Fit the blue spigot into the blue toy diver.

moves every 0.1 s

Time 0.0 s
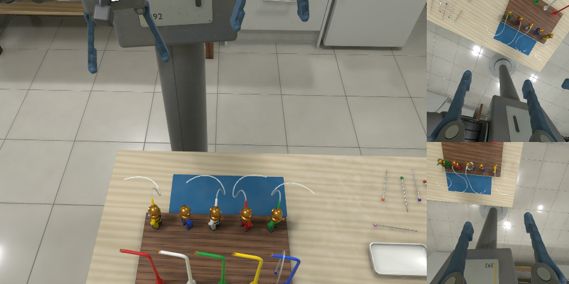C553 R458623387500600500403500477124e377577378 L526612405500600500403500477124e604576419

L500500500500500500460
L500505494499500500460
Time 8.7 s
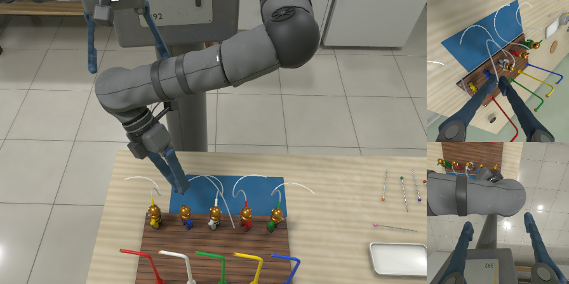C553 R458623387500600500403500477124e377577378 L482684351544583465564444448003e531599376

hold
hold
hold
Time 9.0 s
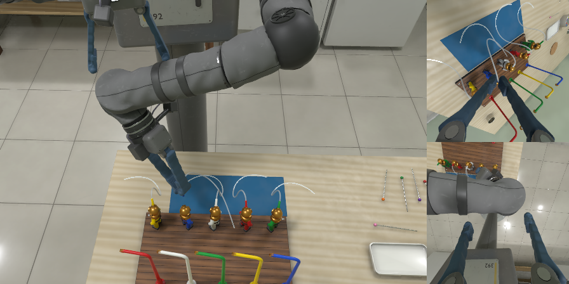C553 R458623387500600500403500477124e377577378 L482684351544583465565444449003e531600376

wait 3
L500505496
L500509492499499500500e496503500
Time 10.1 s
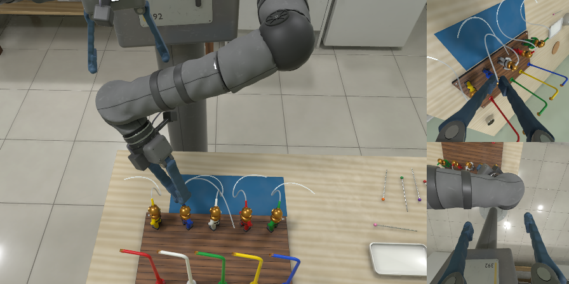C553 R458623387500600500403500477124e377577378 L482688348545582465565443450003e529601376

hold
hold
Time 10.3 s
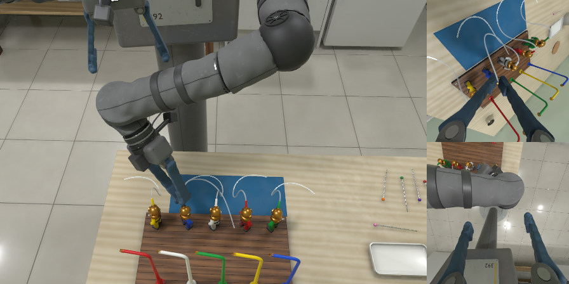C553 R458623387500600500403500477124e377577378 L482688347545582465565443450003e529601376

hold
L501502498
L501503497
L501504496
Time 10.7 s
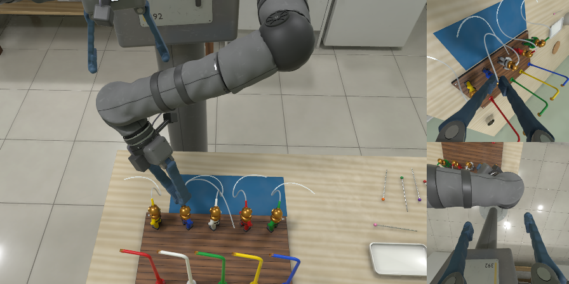C553 R458623387500600500403500477124e377577378 L482689347545582465565443450003e529601376

L501504496
L501505495
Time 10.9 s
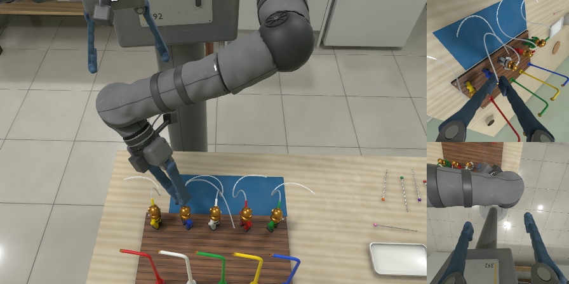C553 R458623387500600500403500477124e377577378 L482689347545582465565443450003e529601376

hold
L501504497
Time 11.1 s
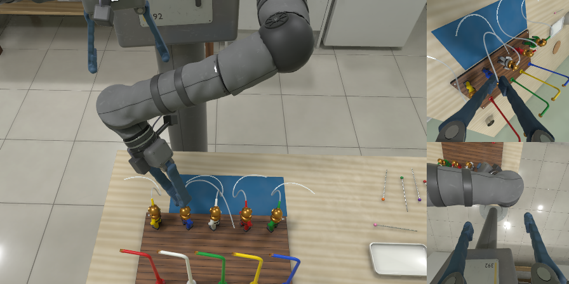C553 R458623387500600500403500477124e377577378 L482690346545582465565443450003e529602376

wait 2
L501501499
L500500500
hold
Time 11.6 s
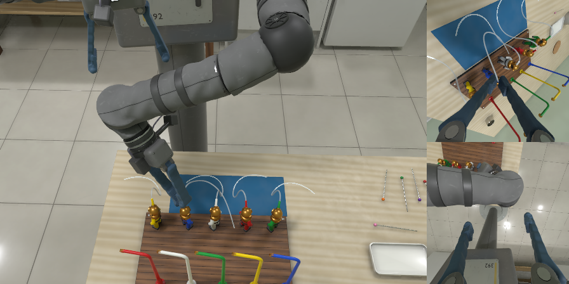C553 R458623387500600500403500477124e377577378 L482690346545582465565443450003e529602376

L500499500
hold
hold
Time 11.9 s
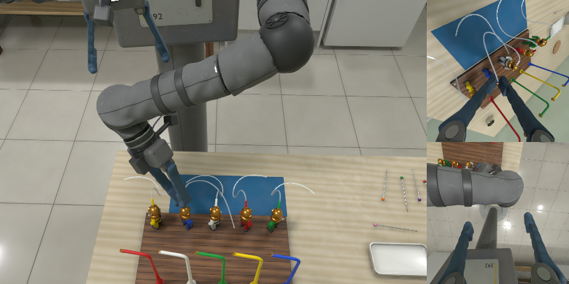C553 R458623387500600500403500477124e377577378 L482689346544582465565443450003e529602376

hold
L500499501500500500522
hold
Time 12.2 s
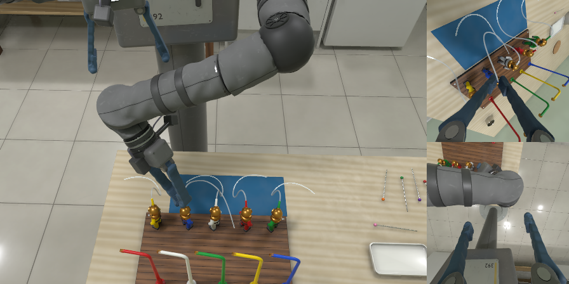C553 R458623387500600500403500477124e377577378 L482689346544582465565443450003e529602376

hold
hold
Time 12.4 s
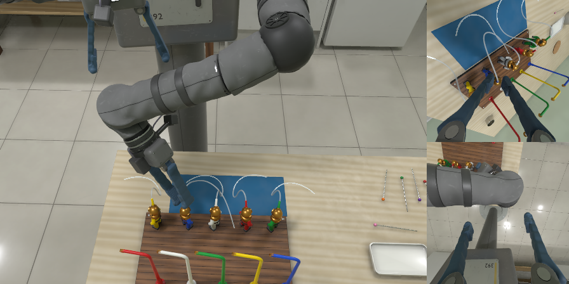C553 R458623387500600500403500477124e377577378 L482689346544582465565443450027e529602376

hold
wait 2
L497495502
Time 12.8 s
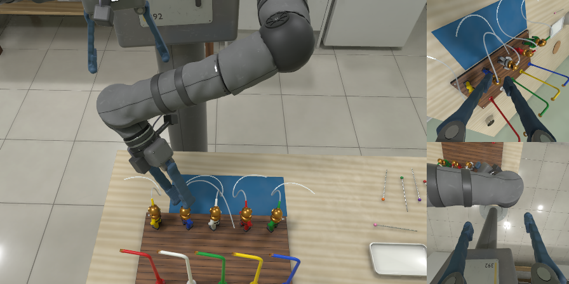C553 R458623387500600500403500477124e377577378 L482689346544582465565443450028e529602376

L493487504
L489475507502497502500
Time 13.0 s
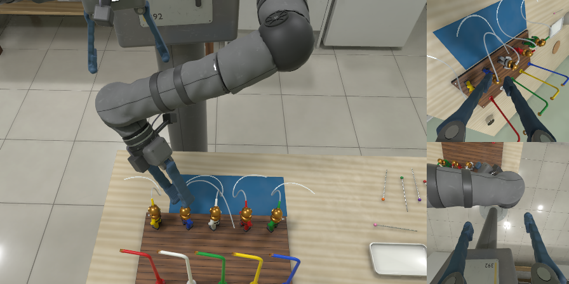C553 R458623387500600500403500477124e377577378 L482688347544582465565443450028e529601376

L486466508504494505500
L485460507506490508500
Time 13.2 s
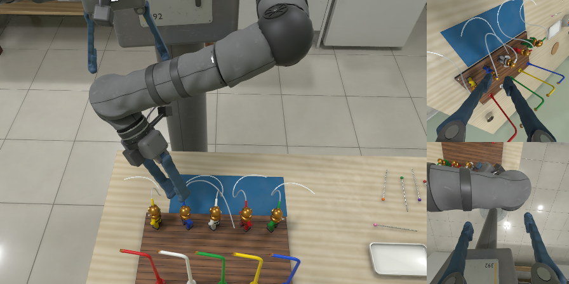C553 R458623387500600500403500477124e377577378 L479682348544584467568446450028e528597376

L486458506507488510500
L486457505507486511500
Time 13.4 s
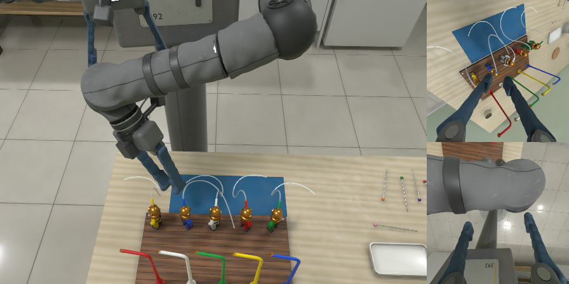C553 R458623387500600500403500477124e377577378 L477675349541587473574451453028e530594377

L487458505507486511500
L488464504506488510500
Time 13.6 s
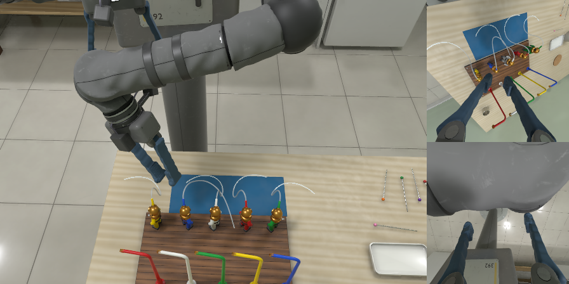C553 R458623387500600500403500477124e377577378 L474668350537591480581458458028e531591377

L491472504505491508500
L495483502
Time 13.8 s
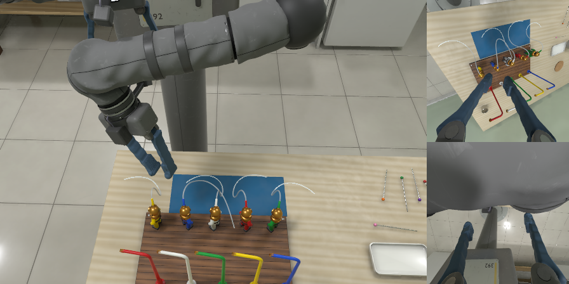C553 R458623387500600500403500477124e377577378 L473663351533593485585464462028e532590378

hold
hold
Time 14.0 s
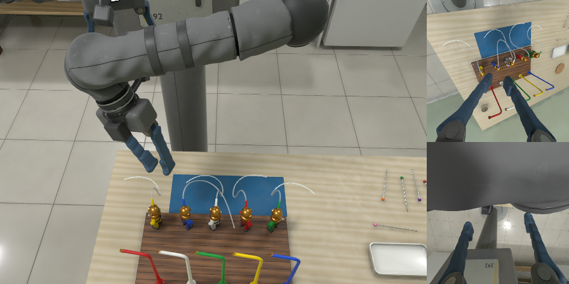C553 R458623387500600500403500477124e377577378 L472661351531594487586466463028e533589378

hold
hold
